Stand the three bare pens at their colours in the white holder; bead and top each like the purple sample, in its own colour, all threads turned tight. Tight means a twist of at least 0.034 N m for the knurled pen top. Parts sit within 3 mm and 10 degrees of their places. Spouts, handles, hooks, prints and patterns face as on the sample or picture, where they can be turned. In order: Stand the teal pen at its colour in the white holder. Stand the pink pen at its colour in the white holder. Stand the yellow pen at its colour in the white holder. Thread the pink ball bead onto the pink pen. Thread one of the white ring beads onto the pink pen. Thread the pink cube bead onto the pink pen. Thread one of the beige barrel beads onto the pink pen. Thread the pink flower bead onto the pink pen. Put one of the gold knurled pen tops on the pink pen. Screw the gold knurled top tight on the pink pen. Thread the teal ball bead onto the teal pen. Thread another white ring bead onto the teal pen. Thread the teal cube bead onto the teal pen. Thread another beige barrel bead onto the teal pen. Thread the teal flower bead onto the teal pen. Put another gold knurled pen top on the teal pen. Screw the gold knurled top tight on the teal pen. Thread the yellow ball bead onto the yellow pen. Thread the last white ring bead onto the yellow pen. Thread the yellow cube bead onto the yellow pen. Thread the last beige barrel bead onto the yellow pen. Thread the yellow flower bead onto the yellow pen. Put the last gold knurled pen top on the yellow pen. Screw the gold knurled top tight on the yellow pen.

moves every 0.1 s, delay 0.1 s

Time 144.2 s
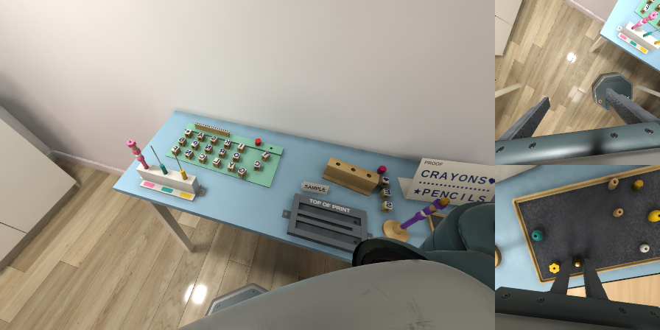C553 R659656278500600500581500442025e651534213 L360564277500600500594500535128e336534205

hold
hold
hold
R500500500500500500486
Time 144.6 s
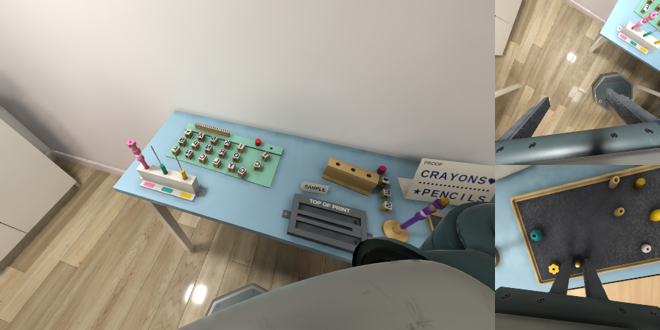C553 R659657278500600500581500442025e651534214 L360564277500600500594500535128e336534206

hold
hold
R500500499500500500495
R500500499500500500495
hold
R500500499500500500504
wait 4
R501489499e498487501
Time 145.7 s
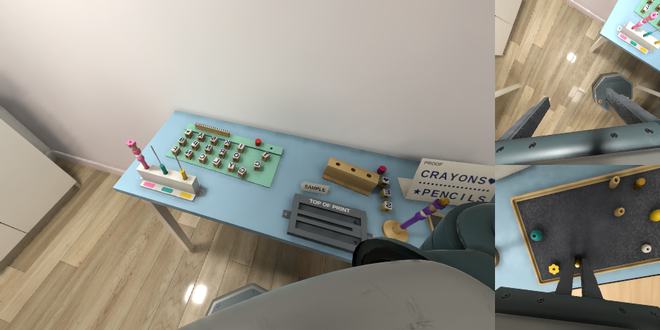C553 R659657278500600500581500442015e651534214 L360564277500600500593500535128e336534205

R500477501e496478501
R496459507e493469500
R490445515e491466499
R483436526500498500500e492465503
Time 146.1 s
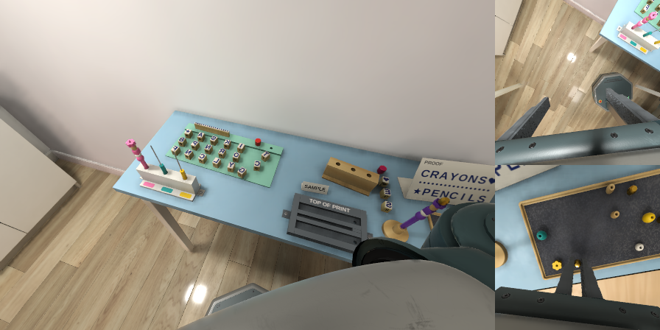C553 R658648279500600500581500442015e650528214 L360564277500600500593500536128e336534206

R476432536500497501500e495468510
R472431543500495501500
R469432547500494501500
R467436551500493501500
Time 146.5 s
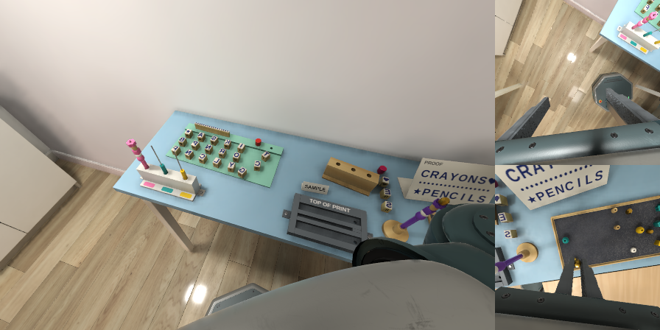C553 R650623292500600500584499445015e648515218 L360564277500600500594500535128e336534206

R463440554501492500500
R460447558501492500500
R457453562501492501500
R454462565500493501500
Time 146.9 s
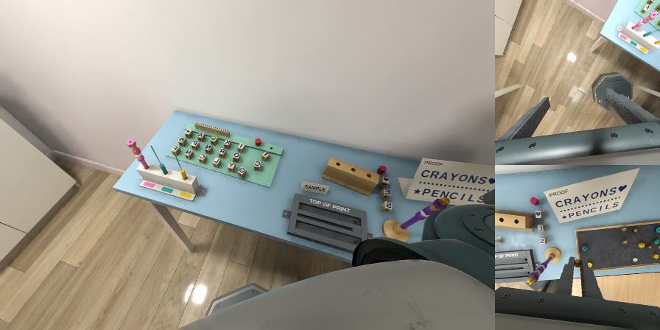C553 R637605311501600500588499453015e650509232 L360564277500600500593500535128e336534206

R451470567500493501500e515509573
R447479568500493501500e515518580
R444486566501492501500
R435492553501492501500
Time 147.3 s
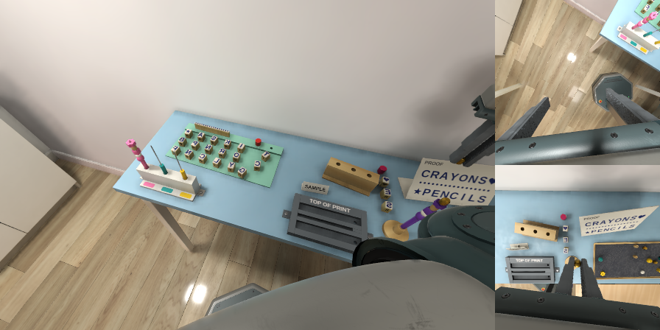C553 R621597332501600499592499460015e654513257 L360564277500600500593500535128e336534205

R426496536501492501500
R424498520501493501500
R428499511501494501500
R434499507501495501500
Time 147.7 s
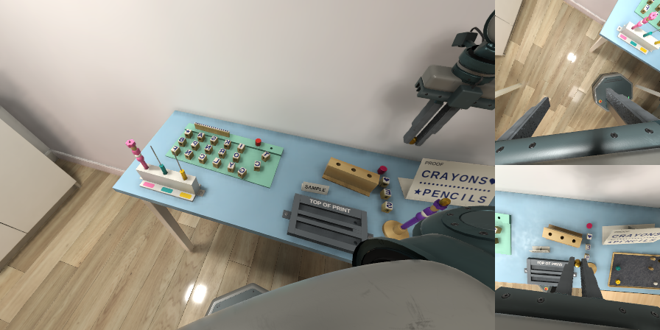C553 R597596342501600500595499468015e655525281 L360564277500600500593500535128e336534205

R442500505500495501500
R449500505500496501500
R453501504500496501500e470587571
R453500504500496500500e459574571
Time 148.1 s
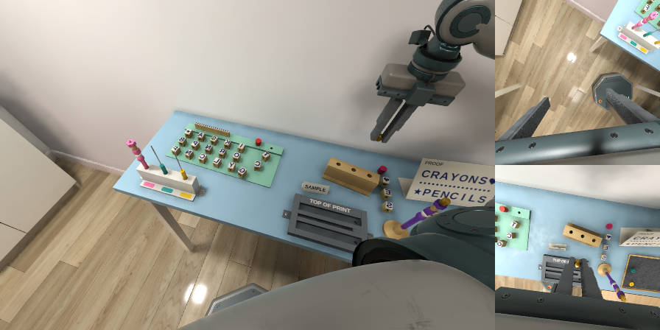C553 R579596344500600500596500473015e650552304 L360564277500600500593500535128e336534205

R449499505500496500500e452552569
R445498505500495499500e452531565
R438498506500495500500e449513562
R429498507500494500500e440502564
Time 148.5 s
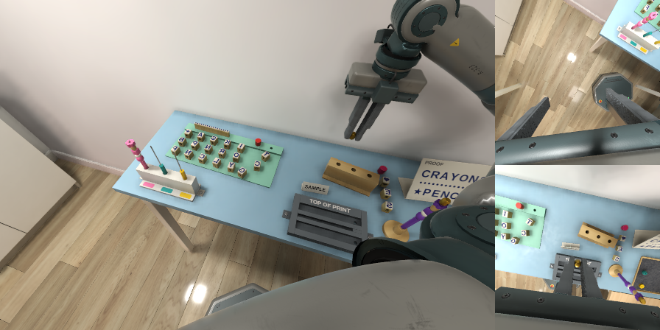C553 R561596346500600500597500478015e634565325 L360564277500600500593500535128e336534205

R420499508500493501500e435492563
R414499508500492501500e431480560
R412499509501492501500e429469554
R412499508501492501500e429458547 Le500500502
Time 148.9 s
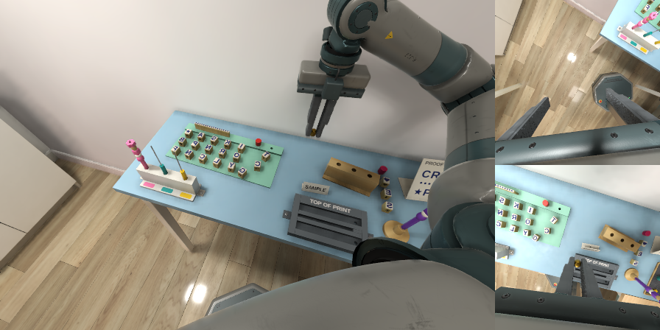C553 R534596348501600499599499486015e612561345 L360564277500600500593500535128e336534204

R412499509501493501500e429451539 Le500500502
R413499509500493501500e426451533
R413499510500493501500e422464528
R413499510500493502500e418480523
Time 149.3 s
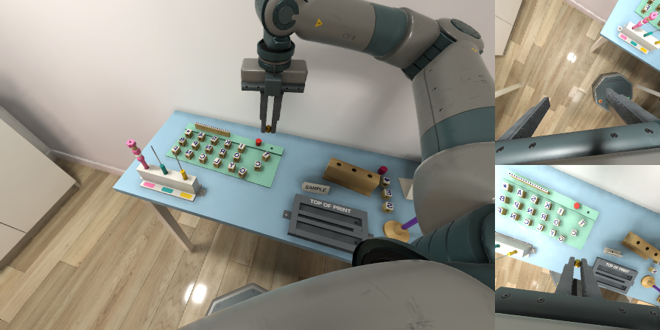C553 R505596351502600500600498494015e587546358 L360564277500600500594500535128e337534204

R413500510501493502500e417491518
R412500509501492502500
R412500509500492502500
R412500509500492502500
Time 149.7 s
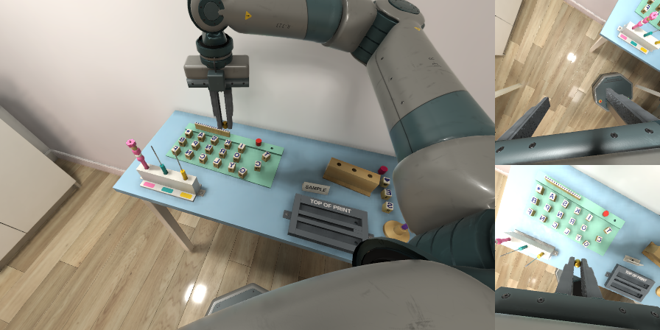C553 R480595354501600500600499502015e567542362 L360564277500600500593500535128e337534204

R412500509500493502500
R413500510501493502500
R413500507501493502500
R414500503500492502500
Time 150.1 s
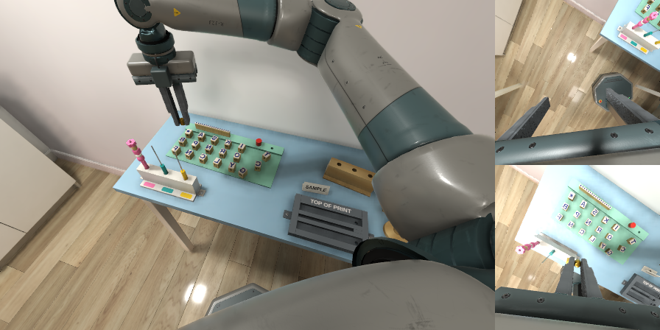C553 R448595357501600500599499511015e531541360 L360564277500600500593500535128e337534204

R417501496500492502500
R425503487500493502500
R439505482501494502500
R456508483
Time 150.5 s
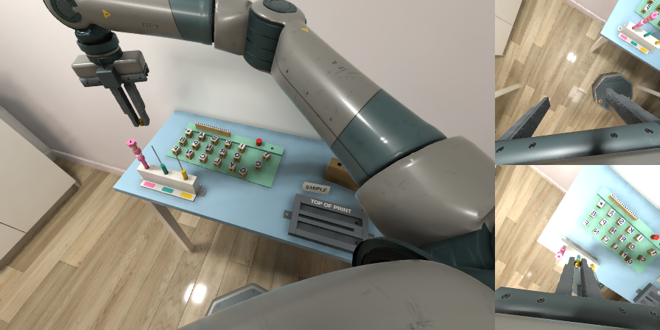C553 R422596354501600500598499519015e507540351 L361564277500600500593500536128e338534204

R474509489500497501500
R488507494
hold
R500500499500500501500
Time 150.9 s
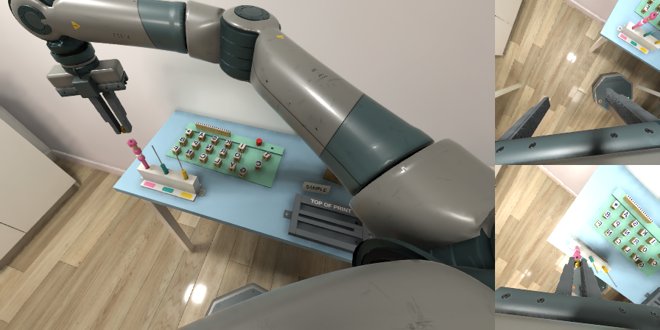C553 R415599352501600500598499522015e500541347 L361564277500600500594500535128e337534205

hold
hold
hold
hold
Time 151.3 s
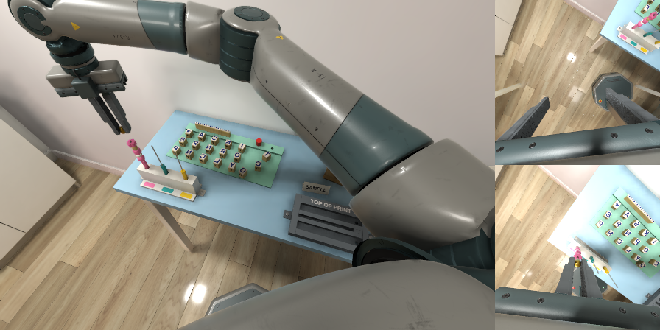C553 R415599352500600500598500521015e500541347 L361564277500600500593500535128e337534204

R502499499
R503499499
hold
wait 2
R502507498
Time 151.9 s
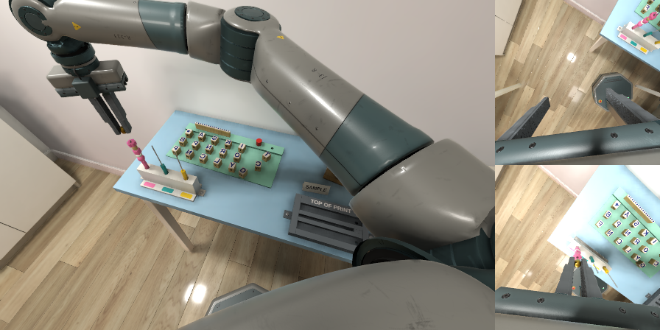C553 R415599352500600500598500521015e500542347 L361564277500600500593500535128e337534204

R502515498
R503520498
R503518498
R502514499
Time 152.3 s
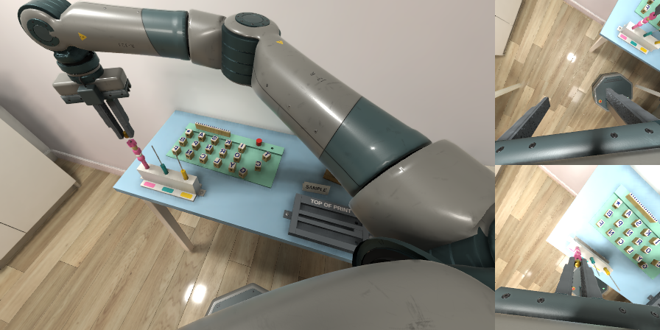C553 R416604351500600500598500521015e501545348 L361564277500600500593500535128e337534204

R501510499
hold
hold
R502500499
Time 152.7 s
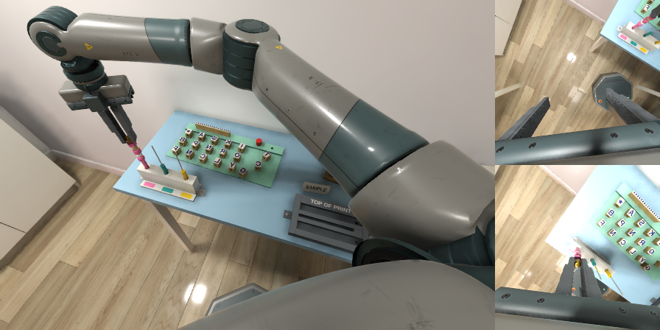C553 R415607351500600500598500521015e501546348 L361564277500600500593500535128e337534204

hold
hold
R502499499500508500500
R502500499500524500500
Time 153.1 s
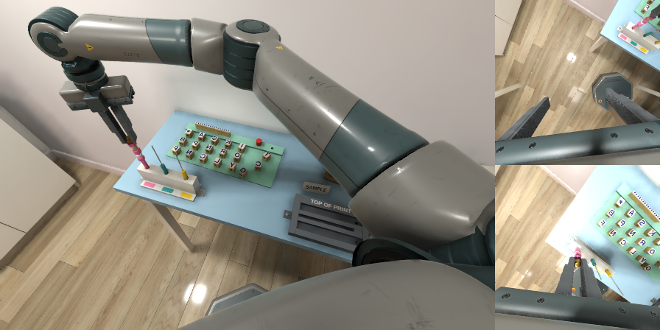C553 R416607351500600500598500520015e501546348 L361564277500600500593500535128e337534204

R502500499500539500500
R502500499500547500500
R502500499500550500500
R502500500500551500500
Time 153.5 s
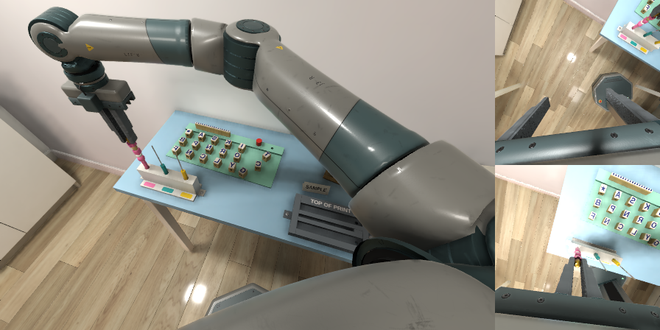C553 R416607351500600500596501473015e501546348 L361564277500600500593500535128e337534205

R502500500500551500500
R502500500500551500500
R502500499500551500500
R502499499500551500500
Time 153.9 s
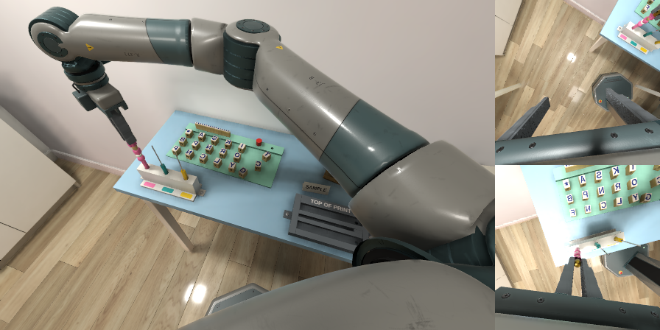C553 R416607351500600500571500429015e501546348 L361564277500600500593500535128e337534205

R502499499500551500500
R502499499500552500500
R502500499500552500500
R502500499500552500500
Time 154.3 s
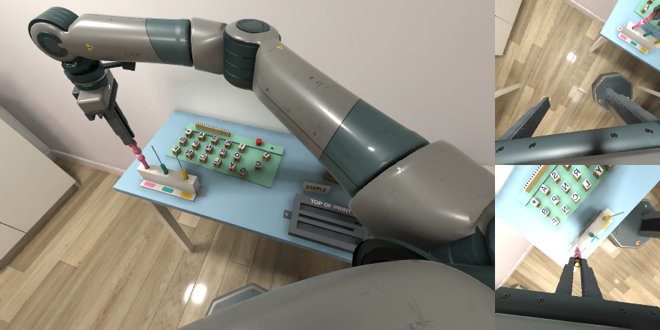C553 R416607351500600500520500402015e501546348 L361564277500600500593500535128e337534205

R502500499500551500500
R502500499500551500500
R502500500500551500500
R502500500500551499500
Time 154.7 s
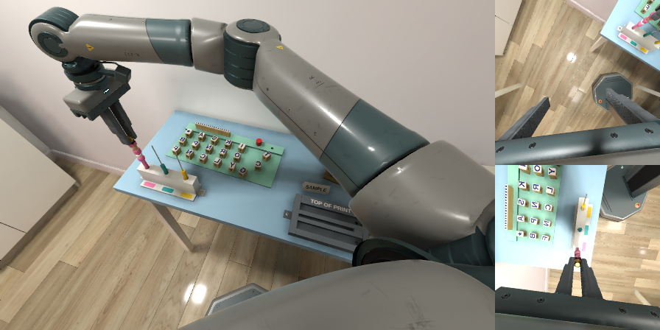C553 R416607351499600500456500410015e501546348 L361564277500600500593500535128e337534205

R502500500500551499500
R501500499500551499500
R501499499500551500500
R502499499500551500500
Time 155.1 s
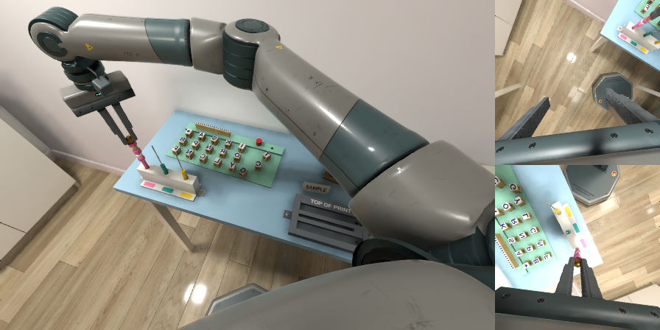C553 R415607351500600500414500449015e501546348 L361564277500600500593500535128e337534205

R502500499500552500500
R502499499500552500500
R501499499500551500500
R501500500500551499500
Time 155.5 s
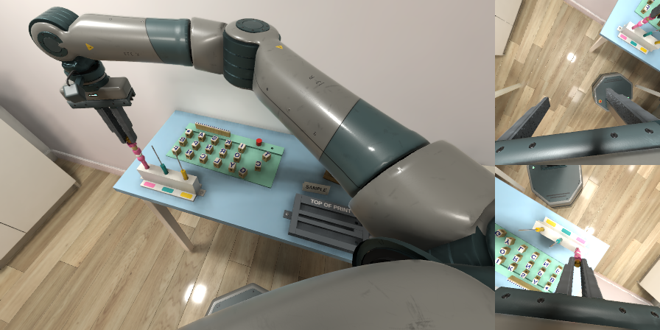C553 R415607351500600500400500498015e501546348 L361564277500600500593500535128e337534205

R502500500500551499500
R502499499500551499500
R502499499501551500500
R502500499501551500500
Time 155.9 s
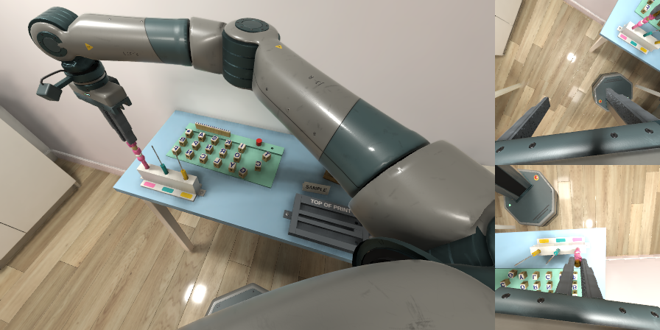C553 R415607351500600500415500553015e501546348 L361564277500600500593500535128e337534205

R502500499500551500500
R502500500500540500500
R502500500500524500500
hold
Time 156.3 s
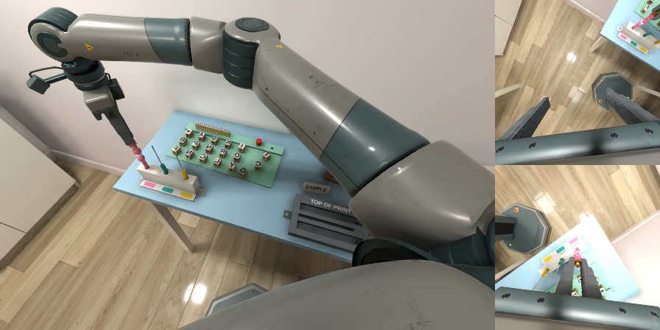C553 R415607351500600500455500590015e501546348 L361564277500600500593500535128e337534205

hold
hold
hold
R501500499500478500510
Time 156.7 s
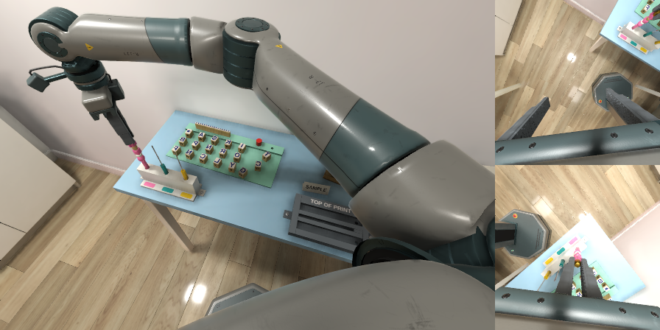C553 R415607351500600500458500591015e501546348 L361564277500600500593500535128e337534205

R501500499500456500500
R501499499500438500500
R501498499500432500500
R501498499501430500500
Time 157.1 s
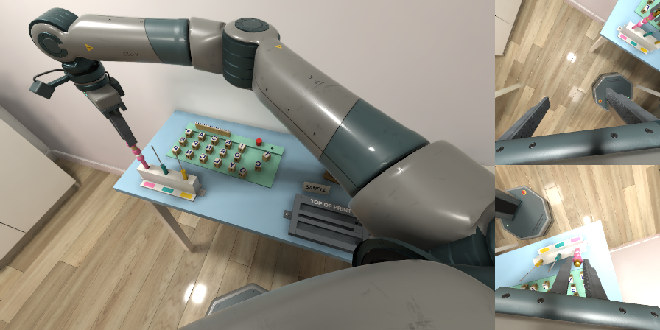C553 R415607351500600500416500554025e501546348 L361564277500600500593500535128e337534204

R501499499501430500500
R502499499500430500500
R502499500500430500500
R502499500500430500500
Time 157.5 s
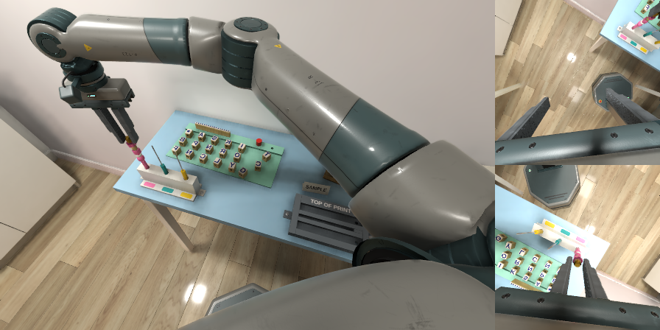C553 R415607351500600500403500478025e501546348 L361564277500600500593500535128e337534205

R501499500500430500500
R501499499500430500500
R501499499500430500500
R502499499500430500500
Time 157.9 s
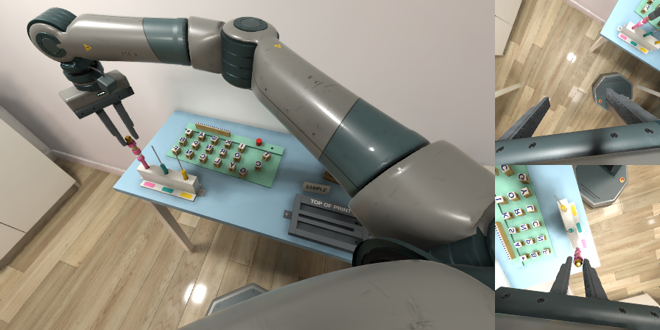C553 R415607351500600500439500420025e500545348 L361564277500600500593500535128e337534204

R502499499500430500500
R502499499500430500500
R502499499500430500500
R502499499500430500500
